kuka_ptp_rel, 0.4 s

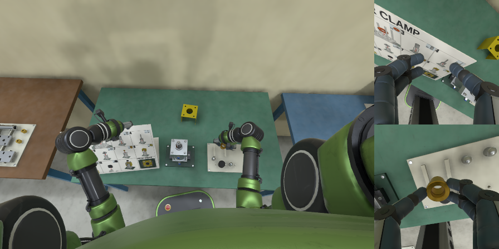R joints 23 -17 107 41 -89 86, 368 -261 128, 6 0 -100, -36 -93 -2, 28, tips 0 -22 145, 12 23 146, -12 22 146. L joints 12 -14 136 45 -92 103, 442 203 341, 40 -2 -92, 29 -95 14, 39, tips 0 29 146, 12 -27 146, -12 -28 146. Torso joints 816. Base. Camera 94 -12 1001, 44 -8 -89, -19 -98 0

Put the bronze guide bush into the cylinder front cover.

R: PTP_REL {A1 -12.84, A2 -4.27, A3 9.41, A4 2.70, A5 11.72, A6 7.35}
R: GRIP(12.8)
L: GRIP(39.9)
